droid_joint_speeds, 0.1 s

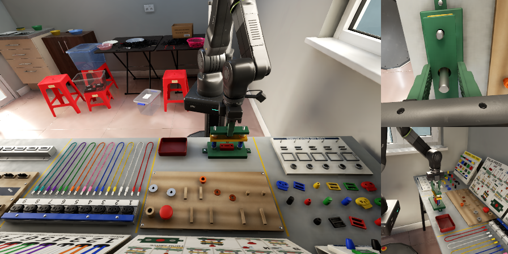R joints -34 32 105 0 43 -73, 423 167 886, 0 0 -100, 95 30 0, 36. Torso joints 435. Base. Camera 929 207 1318, -71 -28 -64, -33 94 -5

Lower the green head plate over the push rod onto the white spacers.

[0.00, 0.01, 0.01, -0.01, -0.02, 0.00, 0.58, 0.000, 0.000, 0.000, 0.00]
